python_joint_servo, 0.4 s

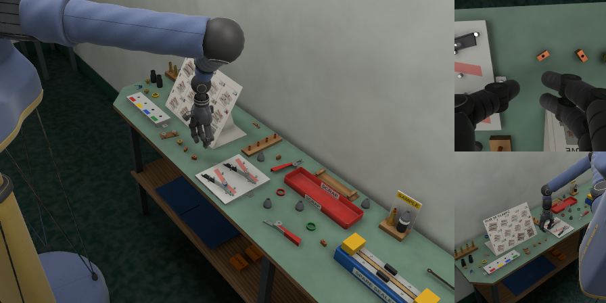R joints 66 92 -101 114 -57 -13 64, 408 -666 101, -1 -1 -100, 72 69 -1, 25, tips 0 -25 177, 15 23 178, -15 23 178. Torso joints 907. Base. Camera -938 -1016 1163, 77 14 -63, 20 -98 2
arm.servo_j([1.147, 1.606, -1.766, 1.983, -1.001, -0.235, 1.120])
arm.gripper.move(0.025)
arm.move_thumb(0.000, -0.025, 0.177)
arm.move_index(0.015, 0.023, 0.178)
arm.move_middle(-0.015, 0.023, 0.178)
torso.move(0.907)
base.move(0.000, 0.000, 0.000)

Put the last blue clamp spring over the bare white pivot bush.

arm.servo_j([1.251, 1.400, -1.796, 1.959, -1.097, -0.258, 1.116])
torso.move(0.910)
